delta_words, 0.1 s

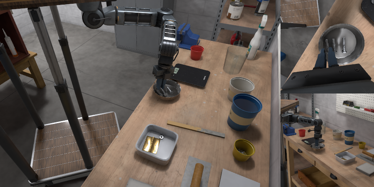R 97 681 813, -11 99 -1, 93 10 36, 12. Camera 1628, -1 67 74, 100 1 0

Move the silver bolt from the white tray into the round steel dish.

R right 3 up 41 open 40
